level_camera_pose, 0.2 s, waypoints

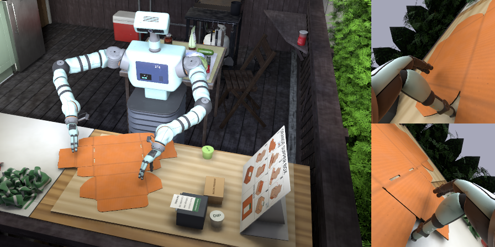R -500 1234 1579, 6 95 -31, 17 -31 -93, 81, tips 13 -11 103, 18 89 104, 3 90 105. L -135 1228 1389, -13 95 -28, 43 31 85, 81, tips 13 10 103, 18 -89 104, 3 -90 105. Base. Camera 1263, 2 56 83, 100 -4 0
R375809645506595469517469407081t500500500i500500500m500500500 L466807597487595472543531585081t500500500i500500500m500500500 B500500500

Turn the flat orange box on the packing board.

R376808644 L463807598486595472543531585081
